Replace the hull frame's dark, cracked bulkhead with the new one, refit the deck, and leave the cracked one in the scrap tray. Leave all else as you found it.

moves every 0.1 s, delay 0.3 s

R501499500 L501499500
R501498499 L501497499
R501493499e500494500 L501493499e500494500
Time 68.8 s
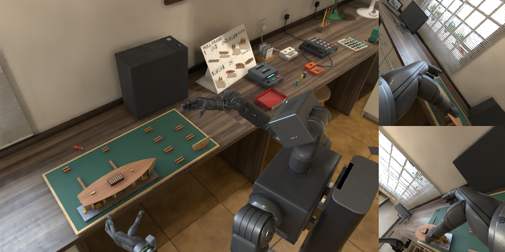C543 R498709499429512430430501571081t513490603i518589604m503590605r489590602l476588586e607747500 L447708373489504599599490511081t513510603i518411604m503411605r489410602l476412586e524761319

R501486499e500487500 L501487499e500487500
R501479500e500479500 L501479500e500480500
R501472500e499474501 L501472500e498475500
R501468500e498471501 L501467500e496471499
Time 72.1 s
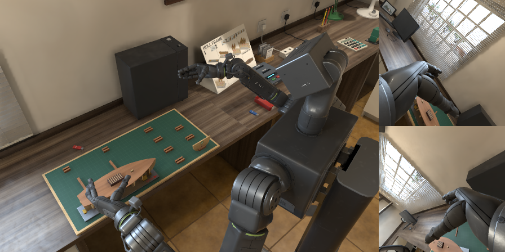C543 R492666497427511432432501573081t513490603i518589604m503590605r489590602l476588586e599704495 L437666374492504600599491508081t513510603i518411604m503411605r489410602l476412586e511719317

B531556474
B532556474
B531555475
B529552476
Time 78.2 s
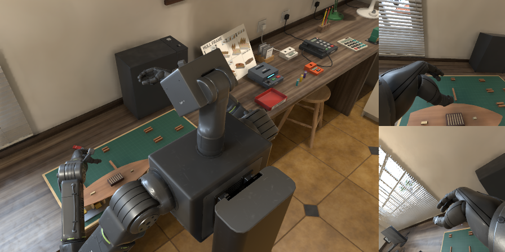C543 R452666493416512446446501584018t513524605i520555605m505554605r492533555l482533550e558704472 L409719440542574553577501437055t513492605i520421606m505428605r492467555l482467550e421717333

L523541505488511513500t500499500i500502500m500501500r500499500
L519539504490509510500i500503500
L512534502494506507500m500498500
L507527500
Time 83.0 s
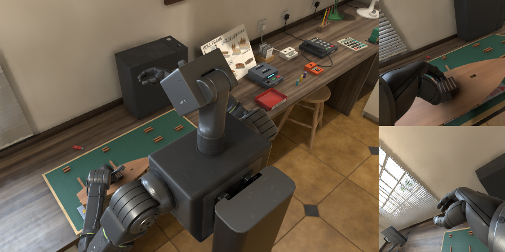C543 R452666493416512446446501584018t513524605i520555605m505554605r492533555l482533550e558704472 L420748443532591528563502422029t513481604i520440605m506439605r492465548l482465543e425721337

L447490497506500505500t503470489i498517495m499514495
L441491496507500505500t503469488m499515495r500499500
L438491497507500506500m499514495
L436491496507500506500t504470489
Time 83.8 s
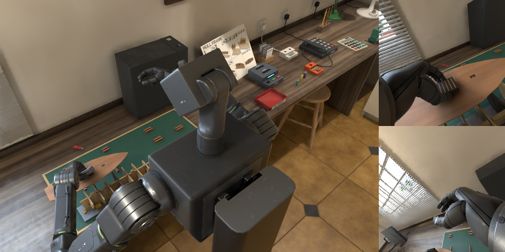C543 R452666493416512446446501584018t513524605i520555605m505554605r492533555l482533550e558704472 L386742442523589539561517423028t512481604i519440605m505440605r492464547l482465542e413711335

L460494497505500504500i499514496m499511496
L470495498504499503500
L480496498t503475492
hold
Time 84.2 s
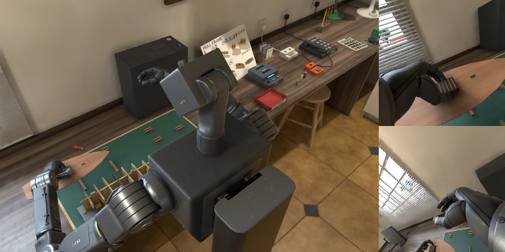C543 R452666493416512446446501584018t513524605i520555605m505554605r492533555l482533550e558704472 L368740442519587545560526424028t512481604i520440605m506440605r492464547l482465542e408706337

L496498499
L499499499500500501500
hold
hold
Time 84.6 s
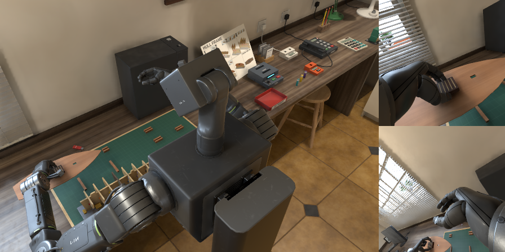C543 R452666493416512446446501584018t513524605i520555605m505554605r492533555l482533550e558704472 L363739441517587547560529426028t512481604i520440605m505440605r492464547l482465542e407705338

hold
hold
hold
L502498500
L503498500
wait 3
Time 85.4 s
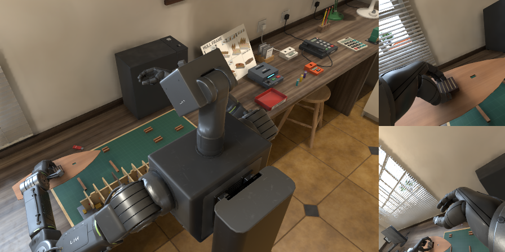C543 R452666493416512446446501584018t513524605i520555605m505554605r492533555l482533550e558704472 L363739441516587547560529426028t512481604i520440605m505440605r492464547l482465542e407705338

R501499499
R499498495497499501500
R493494487490495504500e494500501
R484489474479490508500e490499503
R476483460465484512500e485498504
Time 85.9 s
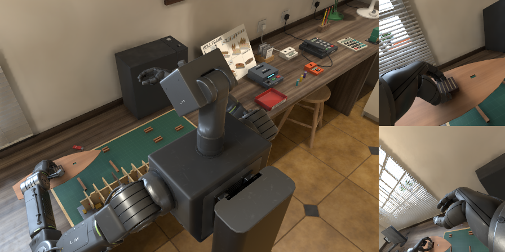C543 R452666492417511446446502584018t513524605i520555605m505554605r492533555l482533550e558704472 L363739441516587547560529426028t512481604i520440605m505440605r492464547l482465542e407705338

R469478449449479513500e479497505
R465475443434474512500e474496506
R462476442420470508500e469494507
R459484445408468500500e466492507
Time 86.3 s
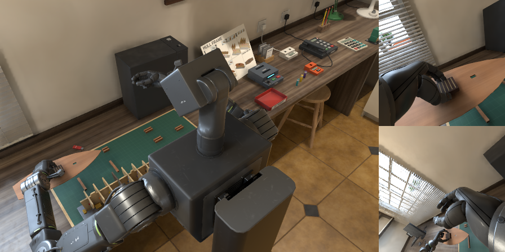C543 R445660481426481435433522570018t513524605i520555605m505555605r492533555l482533550e554704473 L363739441516587547560529426028t512481604i520440605m505440605r492464547l482465542e407705338

R454499451399467490500e463490507
R448521456393468479500e461488506
R444548459390473469500e461485505
R446577459392480458500e462482505 Lt504475492i498514496
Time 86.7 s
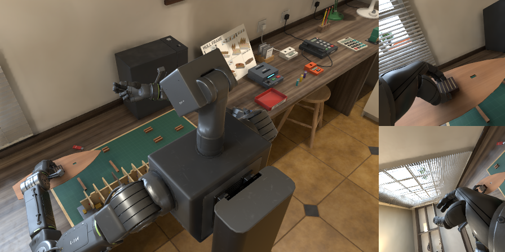C543 R432652464447423463418557500018t513524605i520555605m505555605r492533555l482533550e543702475 L363739441516587547560529426028t512481604i520440605m505440605r492464547l482465542e407705338

R455603457397488450500e464479506
R472623457406498443500e467477506
R492632460418508441500e470476506
R513630466432516441500e472474506
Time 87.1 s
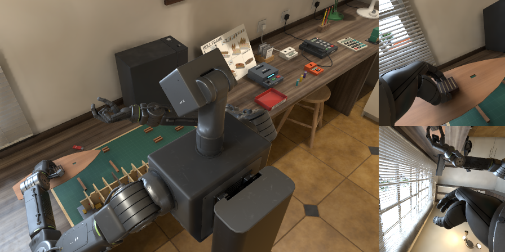C543 R412673452420452535449527419018t513524605i520555605m505555605r492533555l482533550e531698476 L363739441516587547560529426028t513481605i519440605m505440605r492464547l482465542e407705338

R530618474446521445500e475475505 Lt503474491
R540600483460523452500e479477504
R541577490472522460500e483481503
R535554495482518470500e487485502
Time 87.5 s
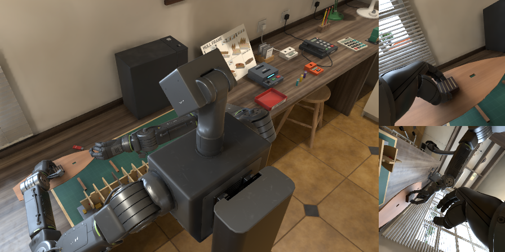C543 R412719441425545548442488420018t513524605i520555605m505555605r492533555l482533550e522692477 L363739441516587547560529426028t514481605i519440605m505440605r492464547l482465542e407705338

R524532497489512481500e491490501 Lt502473491i499515496
hold
hold
R502501500
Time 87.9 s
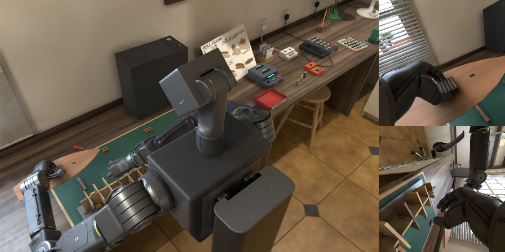C543 R425742438459580544423495437018t513524605i520555605m505555605r492533555l482533550e518687478 L363739441516587547560529426028t514481605i519440605m505440605r492464547l482465542e407705338

hold
hold
hold
hold
R502499500 Lt502474491
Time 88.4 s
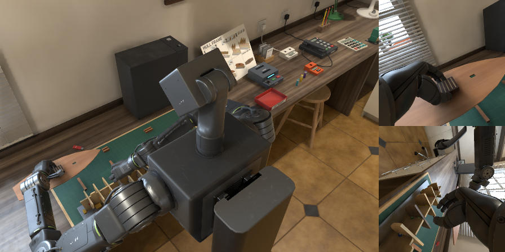C543 R426743438462582543421496439018t513524605i520555605m505555605r492533555l482533550e517686478 L363739441517587547560529426028t513481604i520440605m505440605r492464547l482465542e407705338

hold
R502499501
hold
R502499500
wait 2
R502506500
R502514500
R501525501
R501531501i500499500
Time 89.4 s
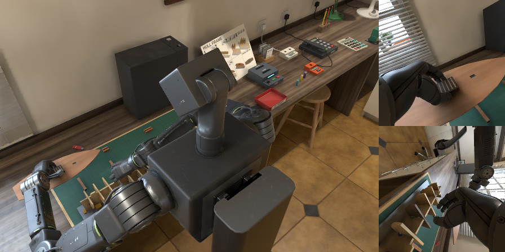C543 R426743438462582543421496439018t513524605i520555605m505555605r492533555l482533550e518687478 L363739441517587547560529426028t513481604i520440605m505440605r492464547l482465542e407705338

R502532500
R502529500t500501500m500499500
R502524499i500499500
R501520500 Lt501474491m500511496
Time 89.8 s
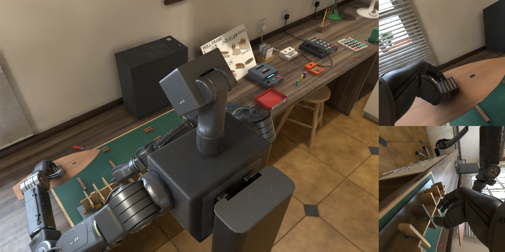C543 R426752439463582543421496439018t513524605i520555605m505555605r492533555l482533550e518692475 L363739441517587547560529426028t513481604i520440605m505440605r492464547l482465542e407705338

R501513499
hold
hold
R502500500t500503500i500497500m500497500
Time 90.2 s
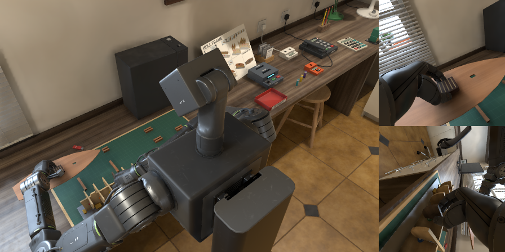C543 R426760439463582543421496439016t513525605i520554605m505554605r492533555l482533550e519697472 L363739441516587547560529426028t512481604i520440605m505440605r492464547l482465542e407705338

Rt500505500i500495500m500495500
Rt500505500i500494500m500495500
Rt500505500i500494500m500494500
Rt500505500i500494500m500494500
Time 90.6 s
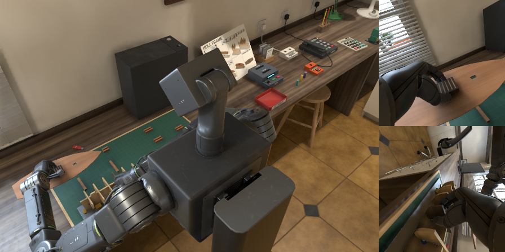C543 R426761439462582543421496439013t513526605i520552606m505552605r492533555l482533550e519697472 L363739441517587547560529426028t511481604i520441605m506440605r492464547l482465542e407705338

Rt500505500i500494500m500494500
Rt500503499i500498499m500499499
Rt500507497i499497498m499498498r500501498l500500498 Lt504474492i498514496
Rt501508497i499499499r500500497 L501499500
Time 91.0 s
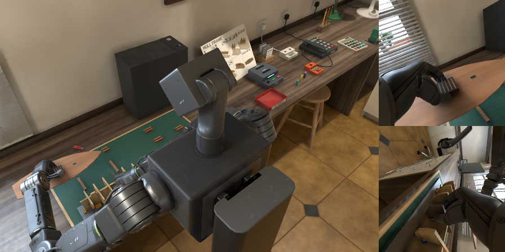C543 R426761439462582543421496439002t513531605i520546606m506546606r492533555l482533550e519697472 L363739441517587547560529426028t511481604i520441605m506440605r492464547l482465542e407705338

Ri500500499l500500498
Rt501507498i500500499r500500498l500500498
hold
hold
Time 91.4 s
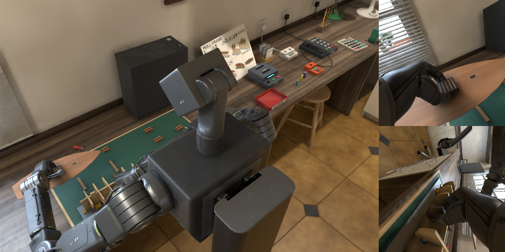C543 R426761439462582543421496439001t512530605i519543606m505545605r492534553l482533548e519697472 L363739441517587547560529426028t512481604i519440605m506440605r492464547l482465542e407705338

R500497500500501500500i500500499r500501498l500501498
R500495499500503500500
R500491499
R501487499
R501484499e496489506
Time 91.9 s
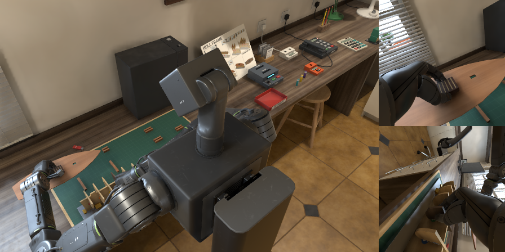C543 R426760439463582544420496440001t512530605i520543606m505545605r492534550l482534545e519697472 L363739441517587547560529426028t512481605i519440605m506440605r492464547l482465542e407705338

R501484499
R501485500
R501486500
R501490500
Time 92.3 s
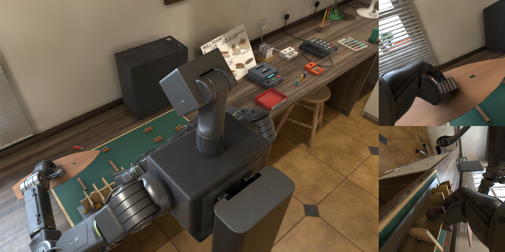C543 R426756438464582544420496441001t512530605i520543606m505545605r492534550l482534545e518695473 L363739441517587547560529426028t512481605i519440605m506440605r492464547l482465542e407705338

hold
hold
hold
R502499500
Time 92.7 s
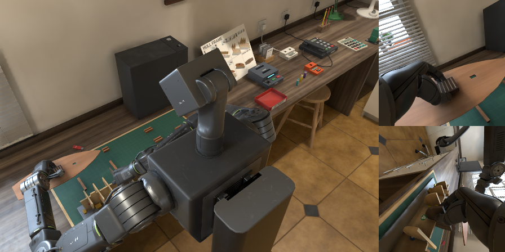C543 R426753439464582544420496441001t512530605i520543606m505546605r492534550l482534545e518693475 L363739441517587547560529426028t512481605i519440605m506440605r492464547l482465542e407705338

hold
R502495500t502512496i499498498m500497498r500501499
R501488500t503515494i499496497m500495497l500501499
R502479500t503516494r500501498
R503469501t502516495i499493497m500493498l500501498
R511467509501503498500i498491497
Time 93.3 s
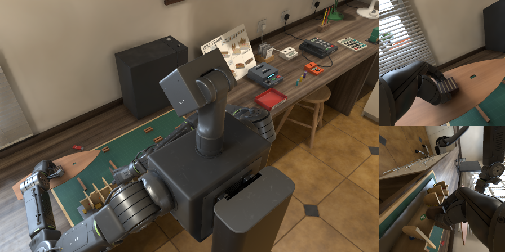C543 R426751439464582544420496441001t512531604i519544606m505545605r492535549l482534545e518692475 L363739441517587547560529426028t512481605i519440605m506440605r492464547l482465542e407705338

R524473522501506496500
R537483535501510494500e528479520
R546491543501512493500e537480520
R550496547501513492500
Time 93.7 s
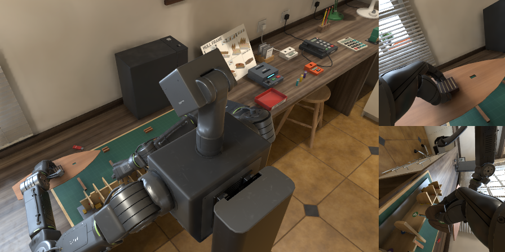C543 R429742441466582546418498443000t513532605i520545606m505546606r492536548l482535543e520686479 L363739441517587547560529426028t512481605i519440605m506440605r492464547l482465542e407705338

R552499548501514491500
R552500549501514491500
R553500549501514491500
R553500549501514491500e542481507
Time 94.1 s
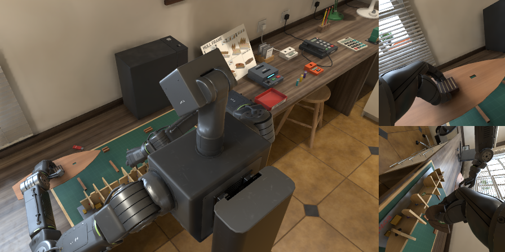C543 R444740456480584550411506455000t513532605i520545606m505546606r492536548l482535543e533680485 L363739441517587547560529426028t512481605i519440605m506440605r492464547l482465542e407705338

R553500549501515490500
R552500550502515490500
R552501550502516490500
R552502549502517489500
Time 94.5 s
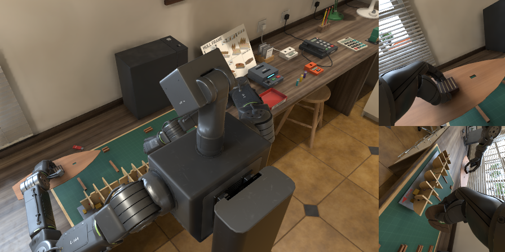C543 R462740472496585553406515469000t513532605i520545606m505546606r492536548l482535543e549674488 L363739441517587547560529426028t512481605i519440605m506440605r492464547l482465542e407705338

R552503549501518489500
R551504549501518488500e526487497
R551505550502519488500e521488497
R551506550502520487500
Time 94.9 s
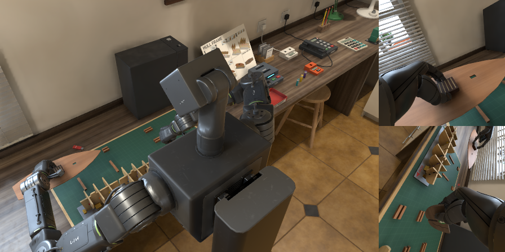C543 R479740489516583553404527487000t513532605i520545606m505546606r492536548l482535543e561670488 L363739441517587547560529426028t512481605i519440605m506440605r492464547l482465542e407705338

R551506549502521487500
R551506549502521487500
R551506549502521487500t502515494i498491496m499492495r500501499
R550506550502520487500
